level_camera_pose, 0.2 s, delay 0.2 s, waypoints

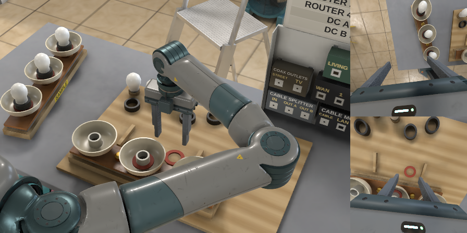R -15 951 905, -1 100 -1, 92 0 -39, 69. L -590 712 1193, 0 100 0, 90 0 -43, 128. Base. Camera 1917, 0 70 72, 100 1 0
R496738476499600499592500461069 L352678548500600500590500457128 B500500500

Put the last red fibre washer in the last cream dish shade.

R497748477500600500597500474069
